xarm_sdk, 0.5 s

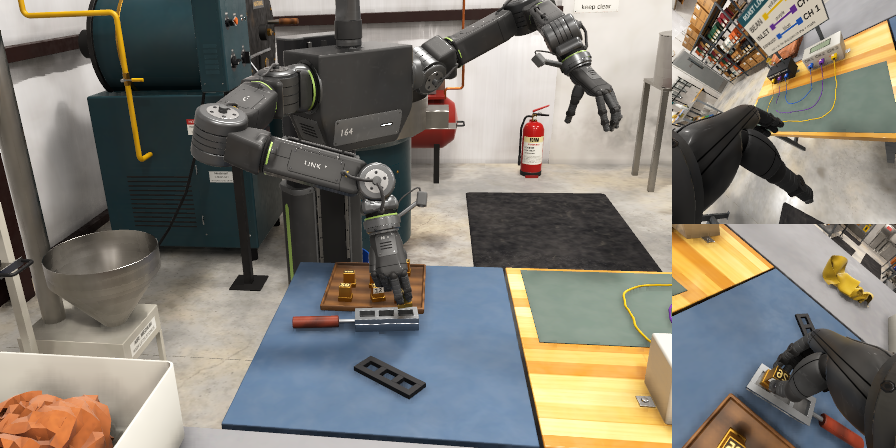R 544 -229 71, -8 28 -96, 81 -54 -23, 13, tips 13 25 104, 20 50 106, 5 51 105, -9 36 47, -18 35 43. L 502 306 289, 0 0 -100, -100 0 0, 81, tips 13 10 103, 18 -89 104, 3 -89 105, -11 -90 102, -24 -88 86. Base. Camera 1324 -850 598, -79 49 -37, 54 84 -4
right.set_servo_cartesian([543.8, -228.9, 71.5, -166.5, -10.5, 53.6])
right.set_gripper_position(139)
right.move_thumb(12.8, 24.8, 104.5)
right.move_index(20.0, 50.1, 106.2)
right.move_middle(4.7, 51.0, 104.9)
right.move_ring(-8.9, 35.7, 46.7)
right.move_little(-18.4, 35.0, 42.9)
left.set_servo_cartesian([502.3, 305.9, 289.1, 179.9, -0.1, -89.9])
left.set_gripper_position(850)
left.move_thumb(12.6, 10.3, 103.3)
left.move_index(17.8, -89.0, 104.3)
left.move_middle(3.3, -89.5, 105.3)
left.move_ring(-10.6, -90.1, 102.1)
left.move_little(-23.6, -87.9, 85.8)
base.move(0.0, 0.0, 0.0)

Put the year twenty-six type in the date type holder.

right.set_servo_cartesian([545.2, -229.5, 56.5, -167.4, -10.2, 53.7])
right.set_gripper_position(2)
right.move_thumb(15.2, 40.8, 99.4)
right.move_index(18.3, 40.6, 102.9)
right.move_middle(4.9, 44.7, 102.2)
right.move_ring(-9.1, 35.9, 46.4)
right.move_little(-18.1, 35.0, 42.9)
left.set_servo_cartesian([502.2, 305.8, 289.2, 180.0, 0.0, -89.9])
